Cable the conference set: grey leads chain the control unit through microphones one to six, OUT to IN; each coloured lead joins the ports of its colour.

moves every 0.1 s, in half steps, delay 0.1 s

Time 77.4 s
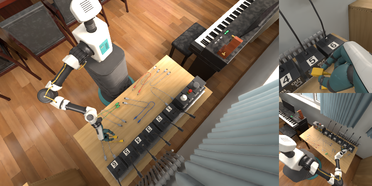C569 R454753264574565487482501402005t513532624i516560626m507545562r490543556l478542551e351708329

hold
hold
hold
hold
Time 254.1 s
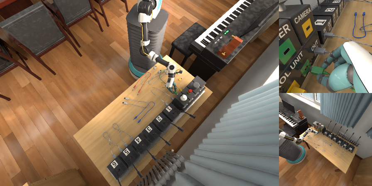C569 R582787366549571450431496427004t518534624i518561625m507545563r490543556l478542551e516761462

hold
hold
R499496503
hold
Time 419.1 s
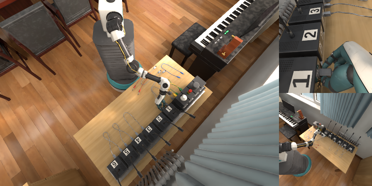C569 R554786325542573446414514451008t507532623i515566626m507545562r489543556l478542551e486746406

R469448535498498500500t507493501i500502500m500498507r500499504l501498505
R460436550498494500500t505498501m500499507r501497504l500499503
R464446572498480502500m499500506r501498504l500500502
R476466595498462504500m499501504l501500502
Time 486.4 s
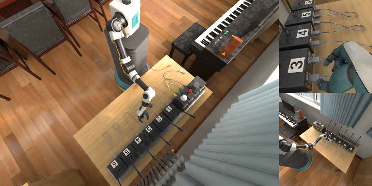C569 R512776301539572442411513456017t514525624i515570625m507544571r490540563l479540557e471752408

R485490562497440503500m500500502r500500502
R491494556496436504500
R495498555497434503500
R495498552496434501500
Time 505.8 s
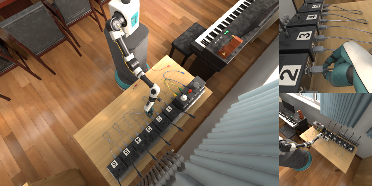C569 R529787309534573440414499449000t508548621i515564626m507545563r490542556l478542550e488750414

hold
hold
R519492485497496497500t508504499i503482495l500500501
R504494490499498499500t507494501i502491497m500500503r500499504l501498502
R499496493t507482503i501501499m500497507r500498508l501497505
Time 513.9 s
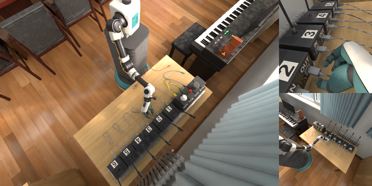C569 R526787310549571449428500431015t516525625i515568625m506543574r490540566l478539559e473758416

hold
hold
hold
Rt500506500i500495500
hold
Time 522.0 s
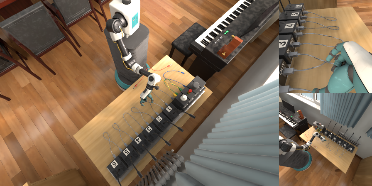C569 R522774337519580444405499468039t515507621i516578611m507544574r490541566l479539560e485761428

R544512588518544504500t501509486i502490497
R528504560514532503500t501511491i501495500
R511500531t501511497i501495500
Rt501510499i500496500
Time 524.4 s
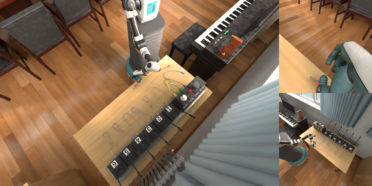C569 R491776387479586453408499540013t517527606i518567608m506543575r490541566l478539560e504756472

hold
hold
hold
hold
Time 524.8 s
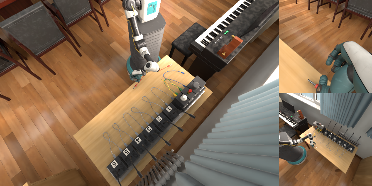C569 R490777386479586454409500540013t517527606i518567608m506543575r490541566l478539560e504756472

hold
hold
hold
hold
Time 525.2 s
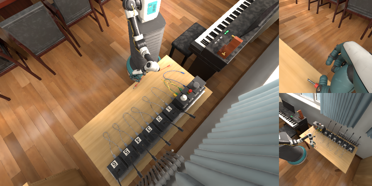C569 R490776387479586454408499540013t517527606i518567608m506543575r490541566l478539560e504756473

R512506508502506499500
R527520516505512497500
R547538526508520494500
R556552531510524495500
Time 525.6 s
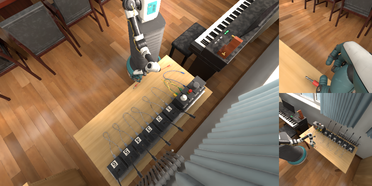C569 R494780389477588458411500546013t517527606i518567608m506543575r490541566l478539560e507754472

R547548524508520494500
R531536515
R513516506
hold
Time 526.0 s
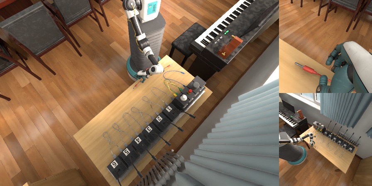C569 R501788392476590463416500554013t517527606i518567608m506543575r490541566l478539560e511752472

R501498502
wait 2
R495502496500502500500
R486508490500506500500
R477516479500508500500
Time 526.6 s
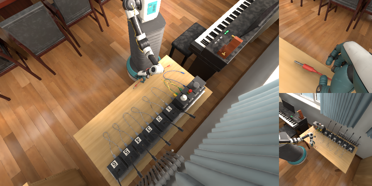C569 R501789392476590463416500555013t517527606i518567608m506543575r490541566l478539560e511751470

R472524473500510500500
R471528471500510500500
R474532476500510500500
R480530484
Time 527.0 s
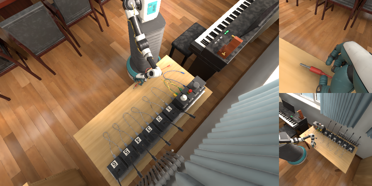C569 R495794387473590465420500560013t517527606i518567608m506543575r490541566l478539560e509746463

R488528492500504500500
R495518496
R498512499
hold
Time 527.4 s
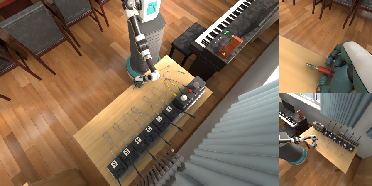C569 R493800384472590466421499562013t517527606i518567608m506543575r490541566l478539560e509743460

hold
hold
hold
R501500502t500503501i500497500
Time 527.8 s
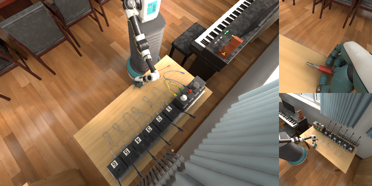C569 R493800384473590466421500562013t518528606i518567607m506543575r490541566l478539560e509743460

Rt500504500i500495500
R501502504
Rt499503500i500495500
Ri500496501
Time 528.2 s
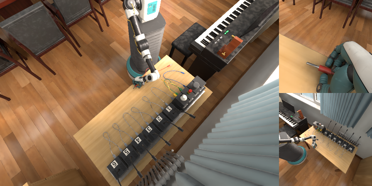C569 R493800384473590466421500562007t518531606i518563607m506543574r490541566l478539560e509743460

Ri500496501
Rt500502500i501495500
R501500502t500503500i501495500
R501486502t500501500i500499500
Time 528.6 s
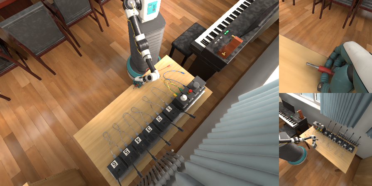C569 R493800384472590466422499562003t518533606i519558608m506543575r490541566l478539560e509743460

R501468502500498500500t500503499i500497498m500500499r500500499l500500499
R506434502500488500500t501507496i501493495m500500497r500500497l501500497
R513404504500478500500t501505497i501495497
R519388508500468500500t500504498i501495498m500500497r500500497l501501497
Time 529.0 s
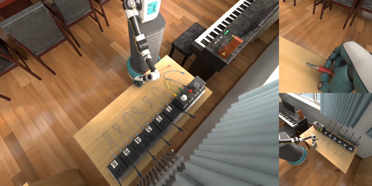C569 R494793384474590465419500558001t518534605i519557607m506544573r490541564l479539558e508747464

R522386509500464500500t500505498m500500497r500500497
R523390507500460500500t500506498i501493497m500500497l500500498
R526394505499458502500t500507497i501492496m500500497r500500497l500500498
R524398505499458502500t501508496i502491495m500500497l500500498
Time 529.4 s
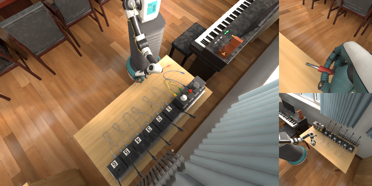C569 R498772385484590460407500537001t518534606i518557608m506544569r490541561l479540555e509751469

R524402505499460502500t501509496i502491495m500500497r500500497l500501498
R519414506500466500500t501510495m500500497l500501498
R515436504500476500500t501511495i501489494m500500497r499501498l500501498
R509462505500486500500t501507497i501492496m500501498
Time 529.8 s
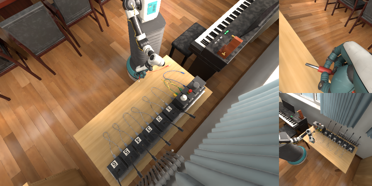C569 R502755386494590457401500513000t518535606i519557607m507544565r491541558l479541552e512750470

Rt501504498i501495498m500501498r500501499l500501499
R501496502t501505498m500501499r500501499
hold
Rr500501499
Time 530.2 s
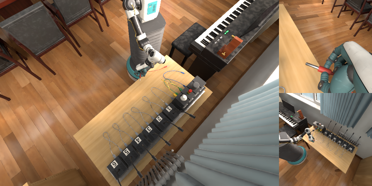C569 R503752386496590457400500509001t518534606i518557608m507545563r490542556l478542551e512750470

hold
hold
hold
hold
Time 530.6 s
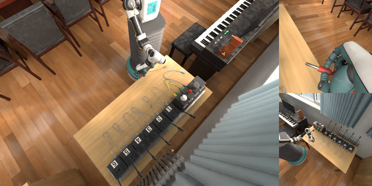C569 R503752386496590457400500509002t518534606i518557608m507545563r490542556l478542551e512750470

hold
hold
hold
hold
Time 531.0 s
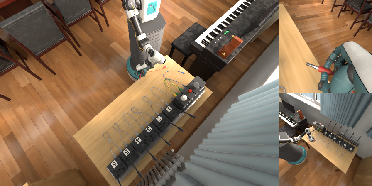C569 R503752386496590457400500509002t518534606i518557608m507545563r490542556l478542551e512750470

hold
B500500502
B500500508
B500499520
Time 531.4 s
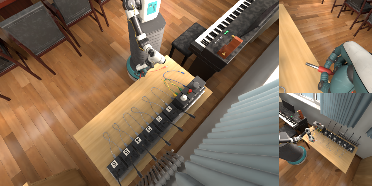C569 R504752385496590457400500509002t518534606i518557608m507545563r490542556l478542551e513750470

B500499534
B500498547
B500498557
B501498566
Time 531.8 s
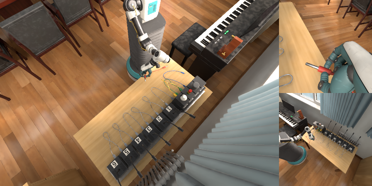C569 R520752384500590457400500499002t518534606i518557608m507545563r490542556l478542551e521750469

B501498573
B501498577
B500498579
B500498581
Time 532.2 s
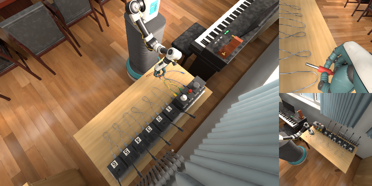C569 R552753387509590458402500478002t518534606i518557608m507545563r490542556l478542551e537750471

B500497579
B501497574
B501498567
B501498558
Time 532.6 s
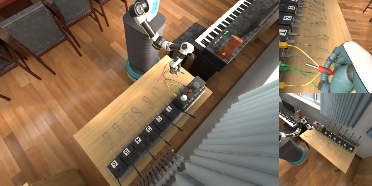C569 R585752398518590461410500457002t518534606i518557608m507545563r490542556l478542551e551750475

B500499547
B500499536
B500500523
hold
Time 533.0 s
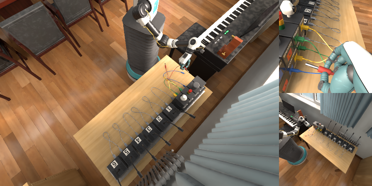C569 R602752407523590464416500446002t518534606i518557608m507545563r490542556l478542551e558750479

hold
hold
B500500501
hold
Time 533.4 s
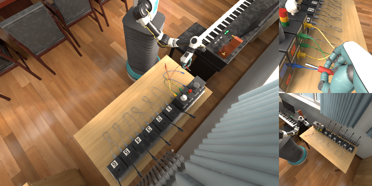C569 R603752408524590464416500445002t518534606i518557608m507545563r490542556l478542551e558750479

R493502497500498500500
R484512487500496500500
R467530467500490500500
R453544447500484500500
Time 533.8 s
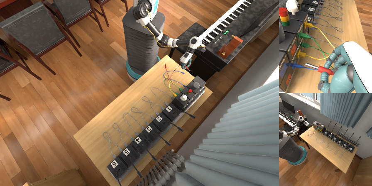C569 R602754406524590465418500443002t518534606i518557608m507545563r490542556l478542551e555752477

R448558432501480502500
R450562425501480502500
R475554429501486502500i501494496
R504544436t500506498i501493496
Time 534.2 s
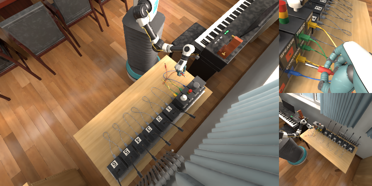C569 R593766393528591469425500434002t518534606i518557608m507545563r490542556l478542551e542758468

R526524453t501508497i502492495
R526510470501502502500t501509496i502491495
R514498485t501510495i502490494
R504496495t501507497i501492496r499501500
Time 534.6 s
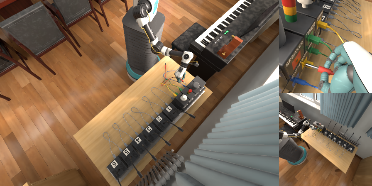C569 R597771384527591470426500433001t518535606i519556608m507545563r490542556l478542551e545754464

Rt501504498i501495497
hold
hold
R503494501
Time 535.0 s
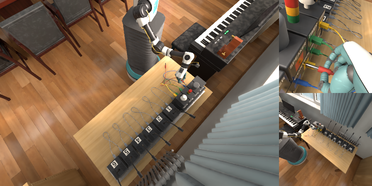C569 R597771383527591470426500433002t518534606i519557608m507545563r489543556l478542551e545754464

R506494498499500498500
R508494494
R509496492497500499500
R507496493
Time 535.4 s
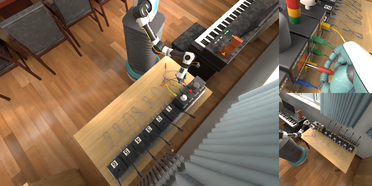C569 R598771382527591469426500433002t518534606i519557608m507545563r489543556l478542551e546753463

R508496494
R507496495
R507494495
R503494498
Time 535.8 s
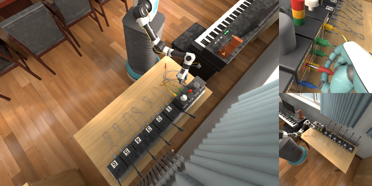C569 R600771381527591469426499433002t518534606i519557608m507545563r489543556l478542551e547752462

hold
hold
R499496503
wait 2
R505496497
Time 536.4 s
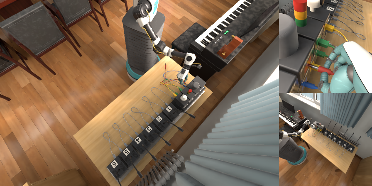C569 R601771380527591469426499433002t518534606i519557608m507545563r489543556l478542551e547751462

R509498492
hold
R500496500
R502496499t502506498i501493497
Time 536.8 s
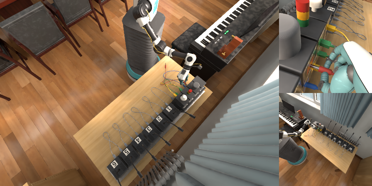C569 R601771379527591469426499433002t517534606i519557608m507545563r489543556l478542551e548750461

R507498495t502508497i501492496
R510496490t501509496i501491495
R514496488t502510496i502490495
R512498489t502511495i502489494
